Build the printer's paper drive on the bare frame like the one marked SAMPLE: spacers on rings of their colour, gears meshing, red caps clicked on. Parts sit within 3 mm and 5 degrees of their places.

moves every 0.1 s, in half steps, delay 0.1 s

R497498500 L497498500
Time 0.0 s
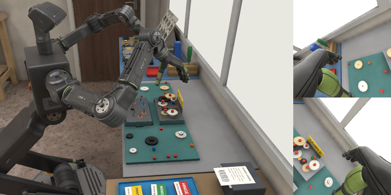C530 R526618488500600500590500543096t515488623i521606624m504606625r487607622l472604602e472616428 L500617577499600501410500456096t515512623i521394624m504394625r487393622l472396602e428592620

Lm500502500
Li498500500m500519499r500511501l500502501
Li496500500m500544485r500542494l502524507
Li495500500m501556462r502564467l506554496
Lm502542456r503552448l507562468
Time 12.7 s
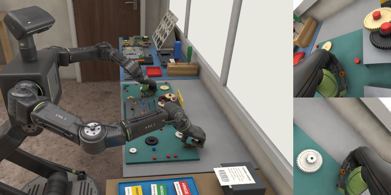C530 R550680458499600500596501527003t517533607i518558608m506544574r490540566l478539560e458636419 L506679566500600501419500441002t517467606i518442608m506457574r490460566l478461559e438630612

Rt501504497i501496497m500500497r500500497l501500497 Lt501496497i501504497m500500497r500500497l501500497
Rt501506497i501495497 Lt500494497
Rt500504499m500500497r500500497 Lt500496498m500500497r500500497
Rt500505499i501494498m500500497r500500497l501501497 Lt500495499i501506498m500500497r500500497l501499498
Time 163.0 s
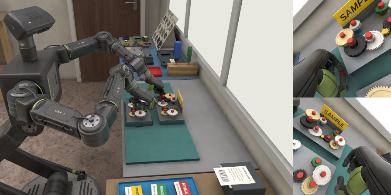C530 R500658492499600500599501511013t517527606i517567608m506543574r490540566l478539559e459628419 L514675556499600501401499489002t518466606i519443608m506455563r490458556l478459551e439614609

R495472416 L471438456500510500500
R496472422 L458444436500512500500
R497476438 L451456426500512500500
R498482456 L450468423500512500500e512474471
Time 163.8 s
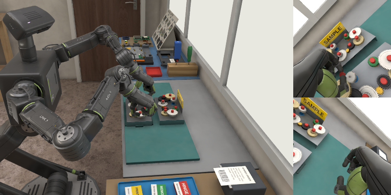C530 R499651470499600500599501511013t517527606i517567608m506543574r490540566l478539559e447626400 L499660531499600501400499505002t518466606i519443608m506455563r490458556l478459551e441603602

L494508495
hold
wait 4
R498496503 L499498504
hold
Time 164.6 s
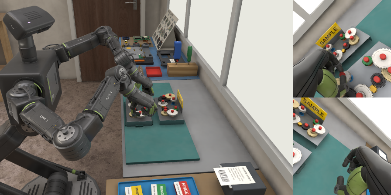C530 R499651470499600500599501511013t517527606i517567608m506543574r490540566l478539559e447626400 L498662530499600501400499507002t518466606i519443608m506455563r490458556l478459551e442604601

hold
R499498502
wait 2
L499500502
L498502503
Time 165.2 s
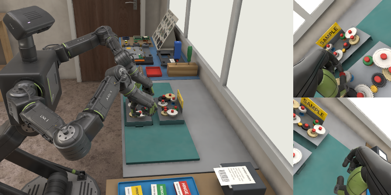C530 R499651470499600500599501511013t517527606i517567608m506543574r490540566l478539559e447626401 L499662530499600501400499507002t518466606i519443608m506455563r490458556l478459551e442604601

L498504503
L497506500
L497508500
L497508500
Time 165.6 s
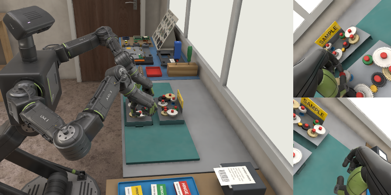C530 R499651470499600500599501511013t517527606i517567608m506543574r490540566l478539559e447626401 L499663530499600501400499507002t518466606i519443608m506455563r490458556l478459551e442604601

hold
hold
hold
L499500502t501489494i502512493m500500501r500499501l500500501
L499502502t502482490i504518488
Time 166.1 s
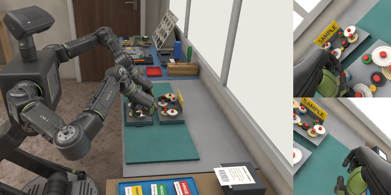C530 R499651470499600500599501511013t517527606i517567608m506543574r490540566l478539559e447626401 L499665530499600501400499507002t518466606i519443608m506455563r490458556l478459551e442605601

L499508502t502479488i504520486r500499500
L496512502t502479487i505521486
L496514502l500500499
L497516500m500500499
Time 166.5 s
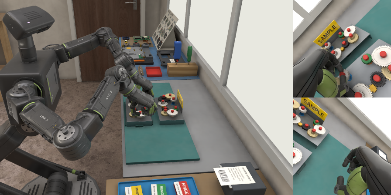C530 R499651470499600500599501511013t517527606i517567608m506543574r490540566l478539559e447626401 L499665530500600501400500507002t518466606i519443608m506455563r490457557l478459552e443606601

hold
hold
L496508502
L496500502
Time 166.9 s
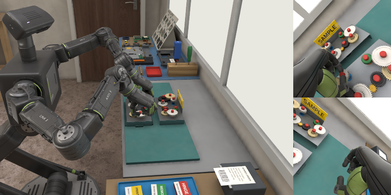C530 R499651470499600500599501511013t517527606i517567608m506543574r490540566l478539559e447626401 L499665530500600500400500507002t518466606i518443608m506455563r490457557l478459551e443606601

L497496500
L496494502
L496494502
Lt502480487i505519486r499500499
Lt502478485i505521484
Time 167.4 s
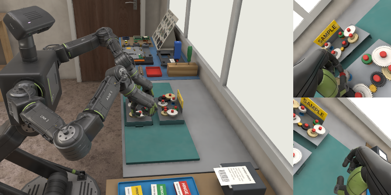C530 R499651470499600500599501511013t517527606i517567608m506543574r490540566l478539559e447626401 L499665530499600501400499507002t518466607i518443609m506455563r490457556l478459551e443605601

Lt502478486
Lt502483490i504516489
Lt500494497i501506497
Lt500501500i500499500
Lt500504501i500497500
L499496502t500506501i499495499
Lt499506499i499493498m500501505r501502504l501501504
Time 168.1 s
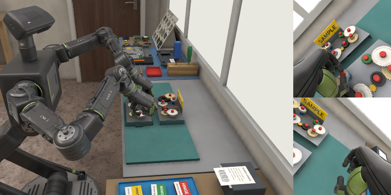C530 R499651470499600500599501511013t517527606i517567608m506543574r490540566l478539559e447626401 L498664530499600501400499507003t518467607i518442610m506455563r489457556l478459551e442605601

Lt499501499m500501506r500501504l501501503
Li500498499m500500506r500502507l501502506
Lt500498500m500500506r500501505l500501503
Li500501500m500500505r500500503l500500503
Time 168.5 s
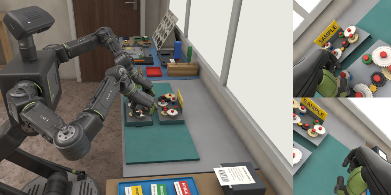C530 R499651470499600500599501511013t517527606i517567608m506543574r490540566l478539559e447626401 L499664530499600501400499507010t517471607i517435608m506456568r490459560l478460555e442605601

L497496500m500501504r500500502l500500502
L496488502m500500502r500500502
L495480506t500503500i500497500l501500502
L491472526m500500501r500500502
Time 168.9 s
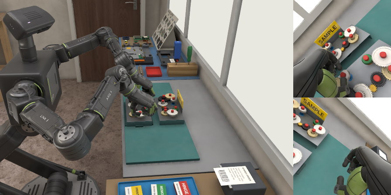C530 R499651470499600500599501511013t517527606i517567608m506543574r490540566l478539559e447626401 L498663530499600501400499507009t517470607i518436608m506457573r490459564l478461558e442605601

L485468544l501500501e471484538
L480466560498498499500e461482548
L477466568
L476466569
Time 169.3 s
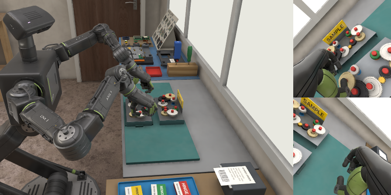C530 R499651470499600500599501511013t517527606i517567608m506543574r490540566l478539559e447626401 L496657538500600500400500507013t517473607i518433608m506457574r490459566l479461559e437602608

L479470564
L484474551
L488482536
L492490517
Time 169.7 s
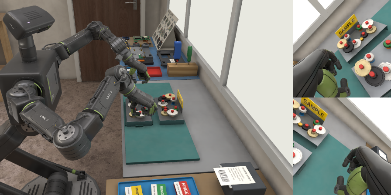C530 R499651470499600500599501511013t517527606i517567608m506543574r490540566l478539559e447626401 L491651551500600500400500506013t517473607i518433608m506457574r490459566l479461560e427601619

L496494505
hold
hold
hold
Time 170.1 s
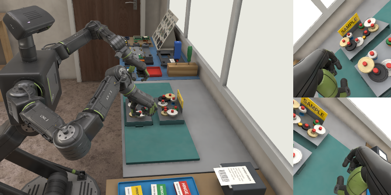C530 R499651470499600500599501511013t517527606i517567608m506543574r490540566l478539559e447626401 L491650554500600500400500506013t517473607i518433608m506457574r490459566l479461560e425602621

hold
hold
hold
hold
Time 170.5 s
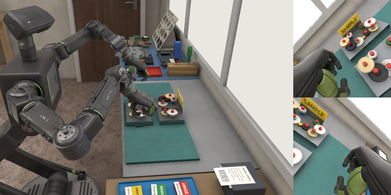C530 R499651470499600500599501511013t517527606i517567608m506543574r490540566l478539559e447626401 L491650554500600500400499506013t517473607i518433608m506457574r490459566l479461560e425601621

hold
hold
hold
hold
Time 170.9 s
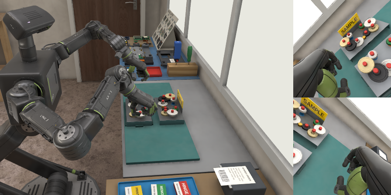C530 R499651470499600500599501511013t517527606i517567608m506543574r490540566l478539559e447626401 L491650554500600500400500506013t517473607i518433608m506457574r490459566l479461559e425601621

done
